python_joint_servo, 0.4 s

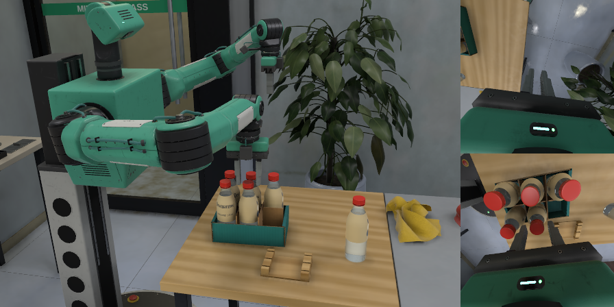R joints 100 29 -95 116 -82 87 -8, 473 -62 965, 0 -1 -100, 100 7 0, 44. L joints 100 70 -71 114 106 -115 49, 464 384 1120, 0 0 -100, -2 100 0, 15. Torso joints 576. Base. Camera 724 -1222 1493, -23 91 -35, 97 24 -4
right.servo_j([1.751, 0.509, -1.661, 2.023, -1.434, 1.511, -0.137])
right.gripper.move(0.044)
left.servo_j([1.752, 1.218, -1.235, 1.983, 1.852, -2.000, 0.853])
left.gripper.move(0.015)
torso.move(0.576)
base.move(0.000, 0.000, 0.000)

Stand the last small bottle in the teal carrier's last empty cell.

right.servo_j([1.757, 0.499, -1.638, 1.826, -1.413, 1.562, -0.319])
left.servo_j([1.752, 1.217, -1.236, 1.982, 1.851, -2.000, 0.852])
